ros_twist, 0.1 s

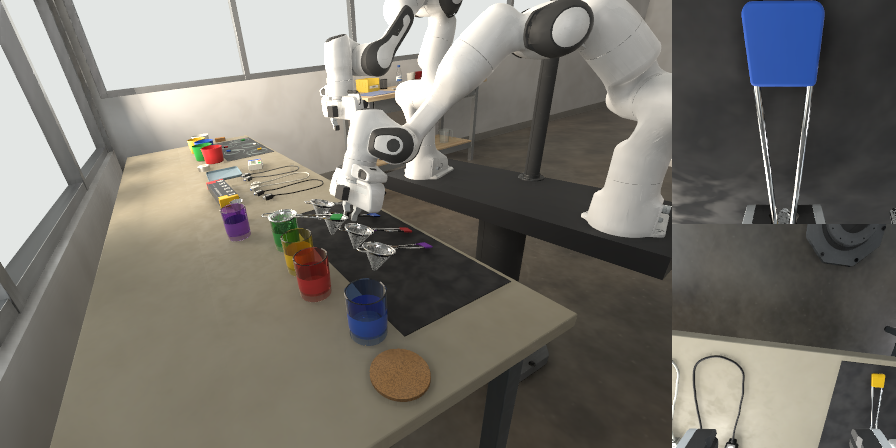R 446 -368 212, 0 0 -100, 0 100 0, 80. L 651 -84 37, 31 -1 -95, 3 100 0, 13. Camera 1139 613 430, -48 -76 -44, -82 57 -10

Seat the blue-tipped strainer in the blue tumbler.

right_twist: {linear: {x: 0.000, y: 0.000, z: 0.000}, angular: {x: 0.00, y: 0.00, z: 0.00}}
right_gripper: {position: 0.080}
left_twist: {linear: {x: 0.000, y: 0.000, z: 0.061}, angular: {x: 0.00, y: 0.00, z: 0.00}}
left_gripper: {position: 0.000}
